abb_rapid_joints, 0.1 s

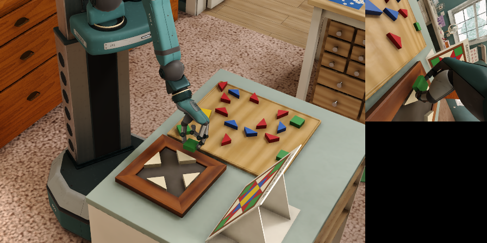R joints -3 38 117 -20 -35, 624 21 78, 24 -33 -91, 86 50 4, 22, tips 15 20 124, 15 70 125, 7 44 66. Torso joints 644. Base. Camera 1789 -756 1352, -64 41 -65, 51 86 4
MoveAbsJ [-2.8,37.8,116.5,-19.6,-35.0], vmax, fine, tool0;
g_MoveTo 21.8;
Set_thumb [14.9,20.4,124.1];
Set_index [14.8,70.5,125.4];
Set_middle [6.6,43.9,65.9];
Set_torso [644.4];
Set_base [0.0,0.0,0.0];

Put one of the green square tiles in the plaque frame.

MoveAbsJ [1.8,36.7,122.2,-23.5,-36.0], vmax, fine, tool0;
g_MoveTo 6.7;
Set_thumb [15.1,26.8,123.2];
Set_index [15.6,64.0,124.4];
Set_middle [6.6,44.0,65.2];
